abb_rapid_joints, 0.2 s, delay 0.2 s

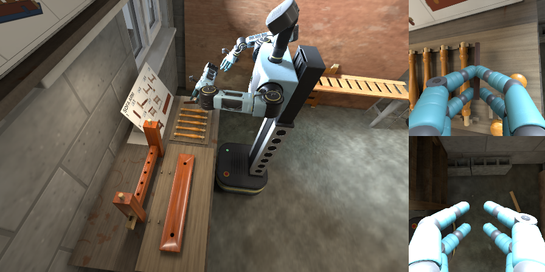R joints 84 139 -109 142 -109 46 -83, 270 -440 881, 45 0 -89, 0 -100 0, 19, tips 18 -18 131, 19 18 131, -19 17 131, -19 -17 131. L joints 82 -4 -99 88 -121 97 -4, 443 -57 880, 41 25 -88, -6 -95 -30, 0, tips 19 3 130, 19 -7 130, -19 -10 130, -19 9 130. Torso joints 680. Base. Camera 319 881 1742, 2 -60 -80, -99 -11 5
T_ROB_R: MoveAbsJ [83.8,138.8,-109.0,142.3,-109.0,45.9,-83.0], vmax, fine, tool0;
T_ROB_R: g_MoveTo 19.2;
T_ROB_R: Set_thumb [18.3,-17.8,131.5];
T_ROB_R: Set_index [18.6,17.5,131.3];
T_ROB_R: Set_middle [-18.6,17.3,131.1];
T_ROB_R: Set_ring [-18.6,-17.4,130.9];
T_ROB_L: MoveAbsJ [82.3,-3.7,-99.4,87.8,-120.9,97.2,-4.0], vmax, fine, tool0;
T_ROB_L: g_MoveTo 0.0;
T_ROB_L: Set_thumb [18.8,3.2,130.2];
T_ROB_L: Set_index [18.6,-6.6,130.5];
T_ROB_L: Set_middle [-18.6,-9.5,130.2];
T_ROB_L: Set_ring [-18.6,9.4,130.1];
Set_torso [679.6];
Set_base [0.0,0.0,0.0];

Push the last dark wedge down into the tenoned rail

T_ROB_R: Set_thumb [18.3,-17.6,131.9];
T_ROB_R: Set_index [18.6,17.8,131.4];
T_ROB_R: Set_middle [-18.6,17.2,131.2];
T_ROB_R: Set_ring [-18.6,-18.1,130.6];
T_ROB_L: MoveAbsJ [86.3,-3.1,-95.3,89.7,-117.3,101.2,-5.2], vmax, fine, tool0;
T_ROB_L: Set_thumb [18.8,-15.8,118.8];
T_ROB_L: Set_index [18.6,22.0,111.7];
T_ROB_L: Set_middle [-18.6,18.6,112.4];
T_ROB_L: Set_ring [-18.6,-19.0,112.3];
Set_base [0.0,-0.2,0.0];
